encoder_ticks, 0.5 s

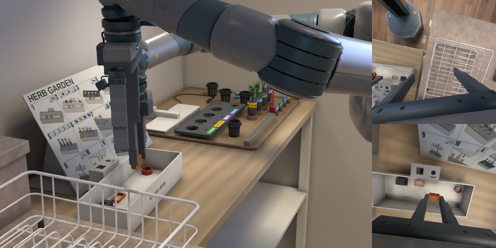R joints 88 12 -91 75 -91 89 80, 675 -7 105, -2 -1 -100, -29 -96 1, 35. L joints 113 53 -95 87 103 -104 35, 624 400 331, 0 0 -100, 0 100 0, 128. Torso joints 719. Base. Camera 440 1409 697, 7 -94 -33, -100 -7 -2
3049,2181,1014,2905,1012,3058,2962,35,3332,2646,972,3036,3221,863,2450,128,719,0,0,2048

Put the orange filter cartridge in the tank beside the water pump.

3004,2048,996,2666,980,3009,2858,29,3333,2645,972,3037,3222,862,2453,128,719,0,0,2048
